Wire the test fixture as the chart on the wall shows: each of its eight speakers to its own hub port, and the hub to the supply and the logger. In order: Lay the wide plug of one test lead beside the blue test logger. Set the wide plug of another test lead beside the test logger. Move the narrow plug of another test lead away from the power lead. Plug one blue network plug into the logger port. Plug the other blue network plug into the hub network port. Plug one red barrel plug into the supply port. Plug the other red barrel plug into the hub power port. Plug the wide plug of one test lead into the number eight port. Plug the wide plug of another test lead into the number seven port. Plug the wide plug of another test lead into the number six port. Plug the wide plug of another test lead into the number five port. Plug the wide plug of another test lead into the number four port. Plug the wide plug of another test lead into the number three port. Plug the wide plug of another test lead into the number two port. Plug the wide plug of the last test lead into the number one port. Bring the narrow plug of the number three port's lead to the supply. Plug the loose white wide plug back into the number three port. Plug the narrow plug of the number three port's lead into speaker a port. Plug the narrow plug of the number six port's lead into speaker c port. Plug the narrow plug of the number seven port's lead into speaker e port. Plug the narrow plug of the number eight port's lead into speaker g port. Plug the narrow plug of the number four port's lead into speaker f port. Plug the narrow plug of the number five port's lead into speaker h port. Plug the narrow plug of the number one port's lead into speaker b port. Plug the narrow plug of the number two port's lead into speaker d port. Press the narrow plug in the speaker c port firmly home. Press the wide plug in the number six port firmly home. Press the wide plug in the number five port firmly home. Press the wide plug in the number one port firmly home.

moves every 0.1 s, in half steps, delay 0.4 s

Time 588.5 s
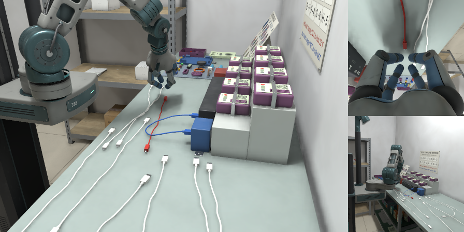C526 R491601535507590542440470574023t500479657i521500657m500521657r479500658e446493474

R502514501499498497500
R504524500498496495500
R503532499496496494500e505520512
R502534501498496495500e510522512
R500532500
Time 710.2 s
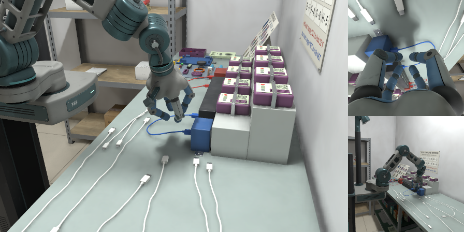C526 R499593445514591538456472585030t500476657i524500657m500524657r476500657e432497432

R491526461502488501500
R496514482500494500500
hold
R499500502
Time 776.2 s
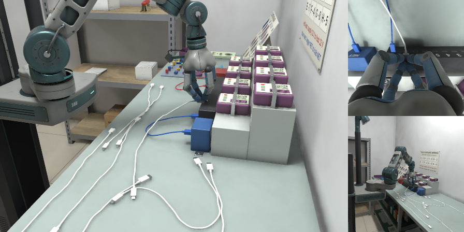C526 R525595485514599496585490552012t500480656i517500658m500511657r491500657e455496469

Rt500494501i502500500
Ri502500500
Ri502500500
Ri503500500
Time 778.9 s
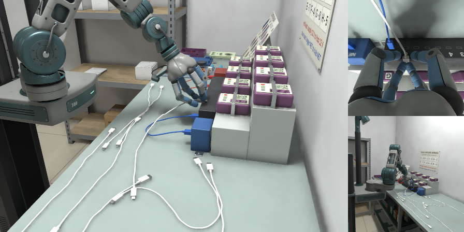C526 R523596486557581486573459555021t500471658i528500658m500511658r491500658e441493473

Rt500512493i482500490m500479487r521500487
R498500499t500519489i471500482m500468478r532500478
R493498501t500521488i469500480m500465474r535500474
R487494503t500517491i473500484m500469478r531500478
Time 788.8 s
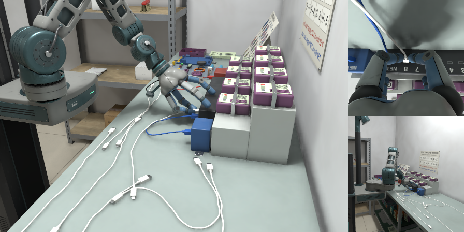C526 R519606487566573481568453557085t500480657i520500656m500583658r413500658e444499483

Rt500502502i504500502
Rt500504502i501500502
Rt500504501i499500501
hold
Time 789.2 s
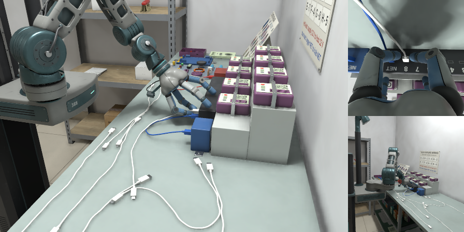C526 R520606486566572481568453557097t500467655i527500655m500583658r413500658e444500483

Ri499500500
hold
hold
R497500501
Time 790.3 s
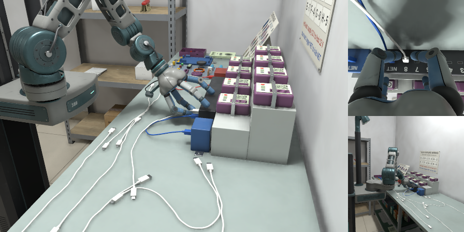C526 R517606487567572481567453557093t500471658i529500657m500583658r413500658e442499484

R495500502
R497500501
hold
hold
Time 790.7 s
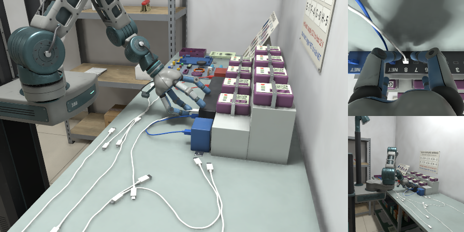C526 R515606488568571483566450556093t500471658i529500657m500583658r413500658e441499484

Rt500511500i493500501
Rt500512501
Rt500512500i493500501
Ri493500500
Ri491500499
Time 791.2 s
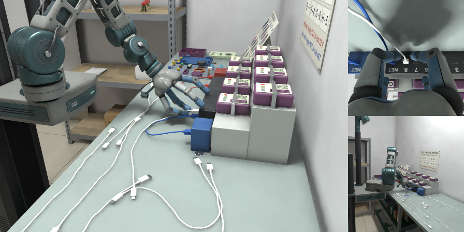C526 R515606488568571483566450556092t500472658i528500657m500583658r413500658e441499484

Ri493500499
hold
Ri496500499
Rt500502499i494500498
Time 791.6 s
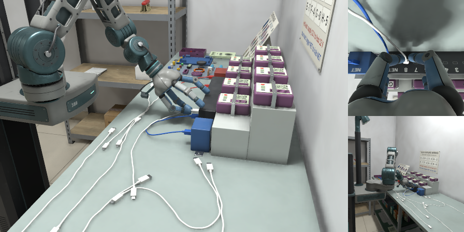C526 R515606488568571483566450556079t500485658i521500658m500583658r413500658e441499484

Ri492500498
Rt500503498i491500497
Ri491500496
Rt500503498i491500495
R503500499i493500495
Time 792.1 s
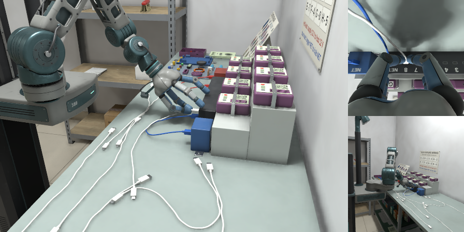C526 R514606488568571483566450556078t500486658i515500658m500583658r413500658e441499484

R505500498i494500496
R508500497i494500496
R513500497
R516500495
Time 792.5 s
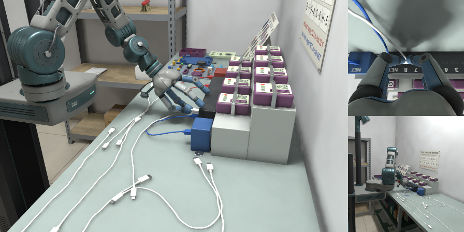C526 R515606488568571483566450556078t500486657i514500658m500583658r413500658e441499484

R522500493
R522498493t500501501i499500501
R521498495t500502501i498500501
R515498497t500503501i497500501
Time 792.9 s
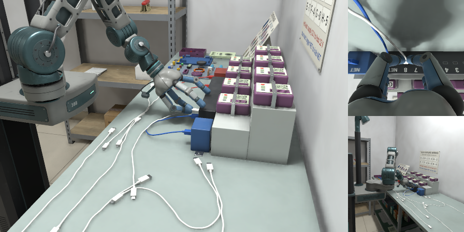C526 R516606488568571483566451557079t500486657i514500657m500583658r413500658e441499484

Rt500505499i495500500
Rt500507498i494500499
Rt500508496i492500497
R516500495
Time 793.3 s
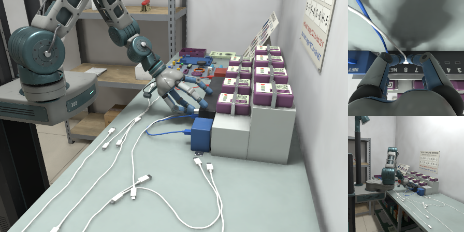C526 R517606487568572483566451557080t500484659i515500658m500583658r413500658e442499483

R515500497
R513500496
R508500497
R503500499
R500502500
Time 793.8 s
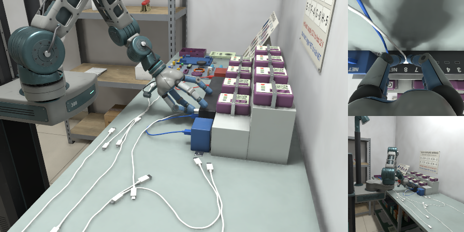C526 R517606487567572483566451557079t500485659i515500659m500583658r413500658e442499483

R500502500
R500500500
R500500500
hold
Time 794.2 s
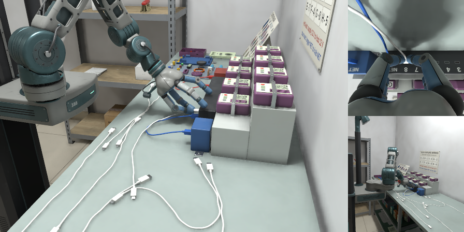C526 R516606487568571483566451556079t500486659i514500659m500583658r413500658e442499484

hold
Rt500490498i507500500
hold
Rt500490498i507500500
Rt500491500i507500499
Rt500497501
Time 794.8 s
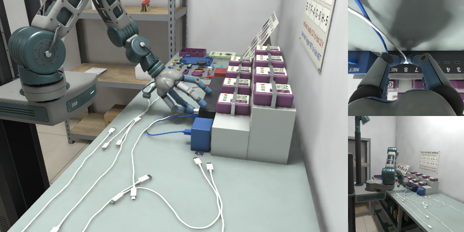C526 R516606487568571483566450556079t500486658i515500659m500583658r413500658e442499484

Rt500501501i502500499
Rt500503501
hold
hold
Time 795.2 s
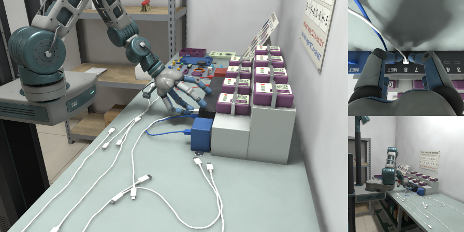C526 R516606487568571483566450556092t500473656i523500658m500583658r413500658e442499484

Rt500501500
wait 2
R497494501
R495488502
R495478502503500508500
R498472499505500516500
R505468498508500529500
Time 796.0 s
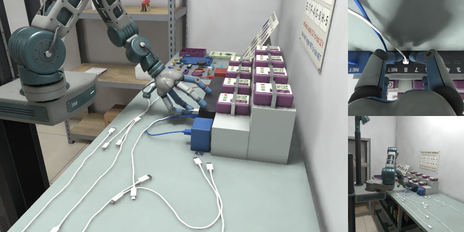C526 R516606487568571483566450556088t500476658i524500658m500583658r413500658e441499484

R513466497509500540500
R517466497510500546500
R515468497512500547500
R513476497510498537500
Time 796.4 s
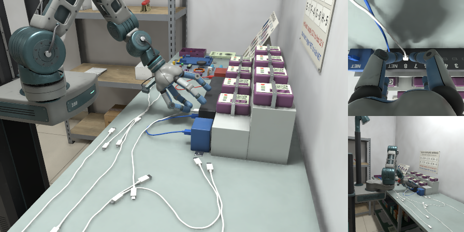C526 R515602487562577484570454555088t500476658i524500658m500583658r413500658e439494477

R508484497506498523500
R503494499503500513500
R502498501
hold
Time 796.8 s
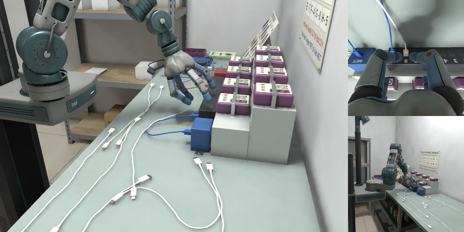C526 R517596487538592490580472553088t500476658i524500658m500583658r413500658e442491470

R500500500
R499500497m500495500r505500500
R494500486500498500500m500489500r511500500
R488498471501496498500m500489500r511500500
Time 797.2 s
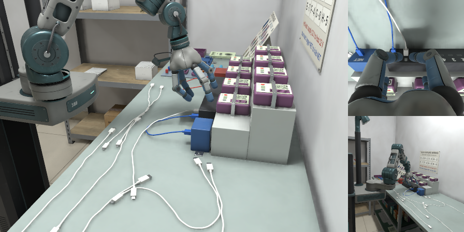C526 R518594487528596493583480552088t500476658i524500658m500583658r413500658e445491469

R477496448501490498500m500490500r510500500
R468498427499484497500m500489500r510500500
R461498413500478496500m500489500r510500500
R458498407500474496500m500489500r510500500
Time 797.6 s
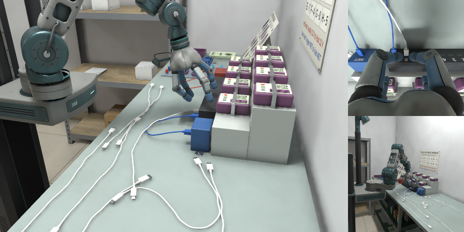C526 R517594485528596493582480553081t500476658i524500658m500576658r420500658e443490467

R457498404500470496500m500489500r510500500
R457500404500468496500m500489500r510500500
R457500404500468496500m500488500r511500500
R459500405500468496500m500488500r511500500
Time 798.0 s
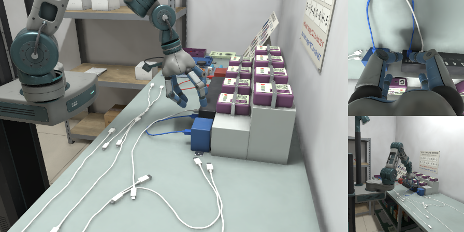C526 R510593469531595497574478564068t500476658i524500658m500563658r432500658e433487457

R459500405502468496500m500487500r512500500e460508450
R459500405502468496500m500487500r513500500e463512450
R457500404503468495500m500486499r513500499
R459502405503468495500m500486499r514500499
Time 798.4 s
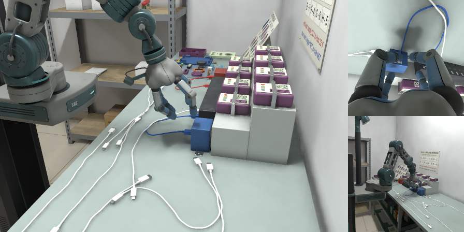C526 R501593449535594504556476579055t500476658i524500658m500550658r445500658e422486446

R459508405503468495500m500488500r513500500
R459514409502470496500m500495500r512500500
R463526418502474496500i499500499r502500499
R471534429502480496500t500504498i494500497m500495497r503500497
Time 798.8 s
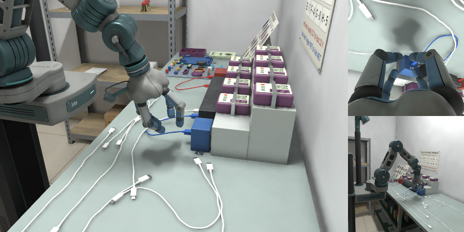C526 R492593429535592514535473590039t500476658i524500658m500534658r460500658e416489435

R478532446501486498500t500499500i501500500m500498500r505500500
R486522466500492500500t500499501i502500501
R494512486t500498501
hold
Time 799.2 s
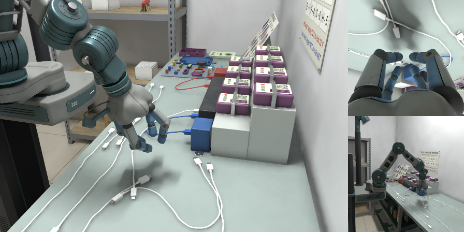C526 R484597411534591523515471594031t500476657i523500657m500526657r470500657e415495423

hold
hold
hold
hold
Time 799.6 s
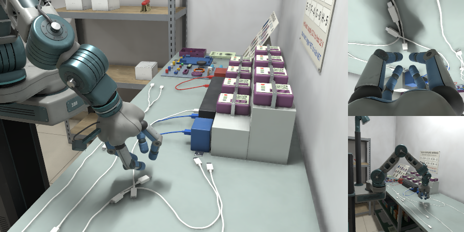C526 R482602405533591525509470595030t500476658i524500658m500524657r475500657e416497419

R500506500499496497500
R502514501497494496500
R502524501496492495500
R502532501494490495500
R502534501496492495500
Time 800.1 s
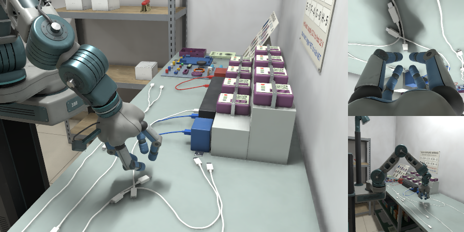C526 R482602405534591525508470595030t500476658i524500658m500524658r476500657e416497419

R502532501496494498500
R500524500
R500518500
R500510500
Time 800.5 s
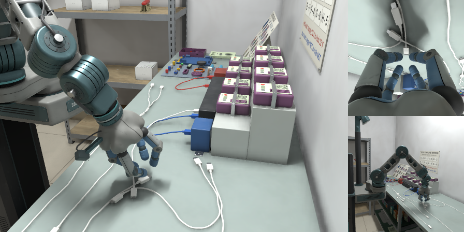C526 R482608405535590524501473596030t500476658i524500658m500524658r476500657e417500417

hold
R500502500
hold
hold
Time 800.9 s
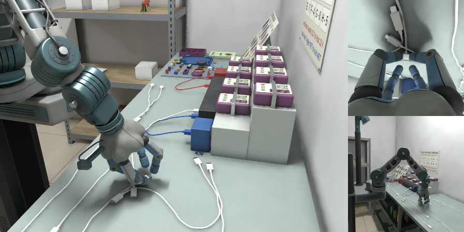C526 R482612405535591524500474597030t500476658i524500658m500524658r476500657e419502416

hold
Rt500505500i495500500m500495500r505500500
hold
Rt500505500i494500500m500495500r505500500
Rt500505500i494500500m500495500r505500500
Rt500505500i494500500m500495500r505500500
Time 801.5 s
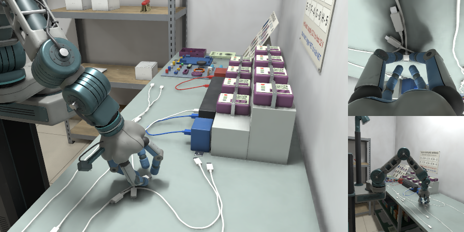C526 R482612405535591524500474597030t500476658i524500658m500524658r476500657e419502416

Rt500505500i494500500m500495500r505500500
Rt500501500i494500500m500494500r505500500
Rt500500499i499500499m500494500r505500500
Rm500494500r505500500
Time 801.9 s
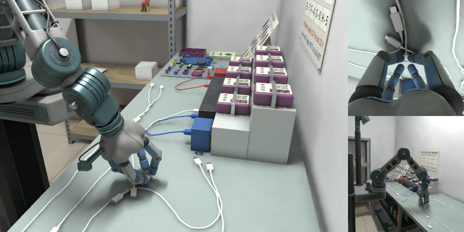C526 R482612405535591524500474597018t500482658i518500658m500519658r481500658e419502416

Rm500494500r506500500
Rm500494499r506500499
Rt500504499i494500498m500494497r505500497
Rt500507497i489500496m500490494r510500494
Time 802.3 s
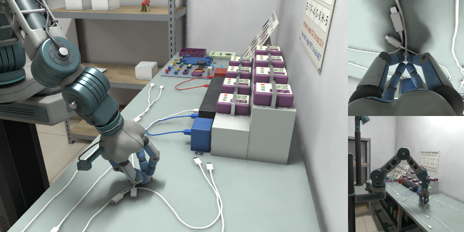C526 R482612405535591524500474597010t500482658i515500659m500512658r488500658e419502416

Rt500510495i486500493m500486491r513500491
Rr513500492
hold
hold
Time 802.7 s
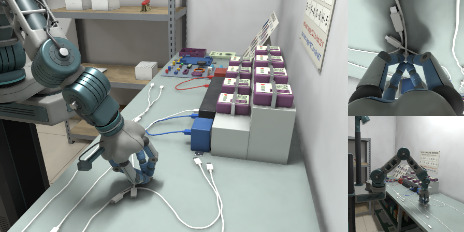C526 R482612405535591524500474597008t500483658i515500658m500510659r489500659e419502416

R500498500
R500494500
R500484500
R501474503
R503464511500504500500
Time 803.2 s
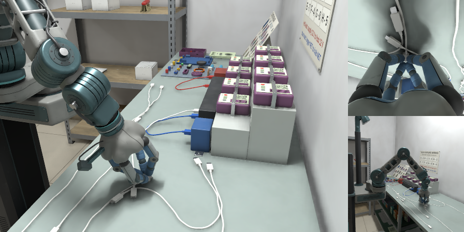C526 R482612405535591524500474597007t500483658i515500658m500509658r490500657e419502416

R507462526500506500500
R514466548499510502500
R520474566498514504500
R525482578497518505500e503476555
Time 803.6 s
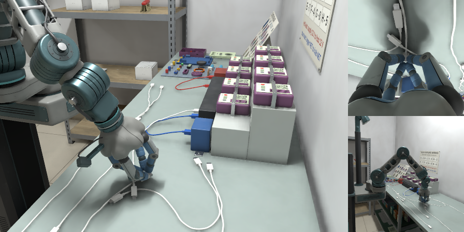C526 R482608405535591524501474597007t500483658i515500658m500509658r490500657e417499418

R526484585499518506500e504482554
R524484584499518506500
R524484584499520506500
R526486585497520505500
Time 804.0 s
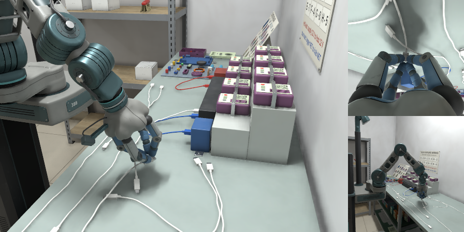C526 R486602416536591520509475596007t500483658i515500658m500509658r490500657e417493428

R525486587497518505500
R525484587499518506500
R526484585500520504500
R526486585500520504500
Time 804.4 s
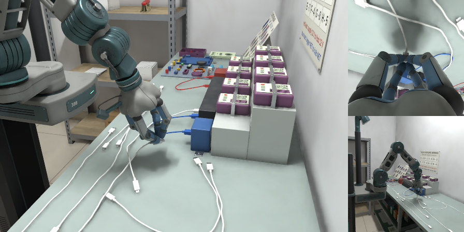C526 R491599434534593514525477594007t500483658i515500658m500509658r490500657e418489439

R526486585499518506500
R528484586499518506500
R527484588500520504500
R525486587502520505500
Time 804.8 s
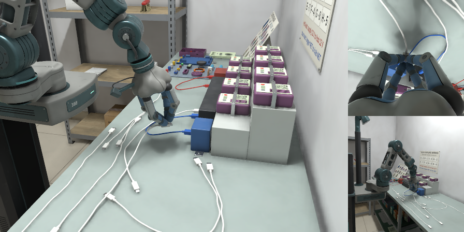C526 R496596450532594509537479591007t500483658i515500658m500509658r490500657e420487446

R526486585502518505500
R526486585499518506500
R526484585499518506500
R526486585502520505500
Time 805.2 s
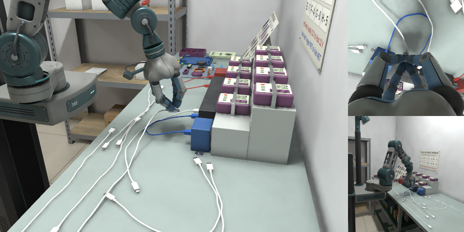C526 R501593468530595504550481584007t500483658i515500658m500509658r490500657e426486454

R525486583502520505500e535514545
R525486578500518504500e535518545
R527486566500518504500
R534490531502520505500
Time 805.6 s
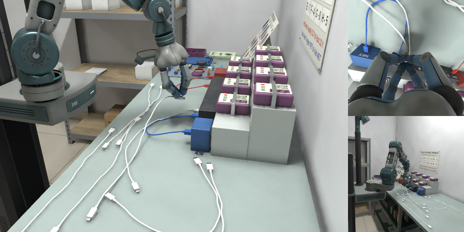C526 R507589486526597500562483577007t500483658i515500658m500509658r490500657e434487463

R539496493503522508500
R542506461503520508500t500508496i488500494m500489494r510500494
R544514449503516508500t500506497i491500496m500493496r507500496
R542522454502512505500t500505498i493500497m500494497r505500498
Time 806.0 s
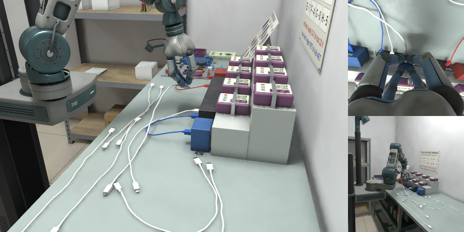C526 R512586502522598497573486566007t500483658i515500658m500509658r490500657e442490472

R535528471
R525528486500502500500i492500496m500493496r507500497
R514522494
R507516499
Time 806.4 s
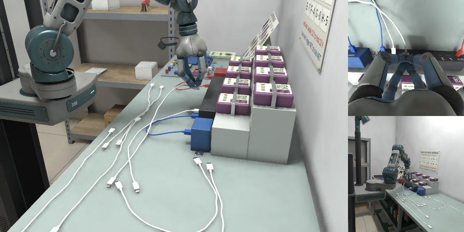C526 R521587497515599496583490555008t500483658i515500658m500509658r490500657e451493473

R502512501
R500508500
R500506500
hold
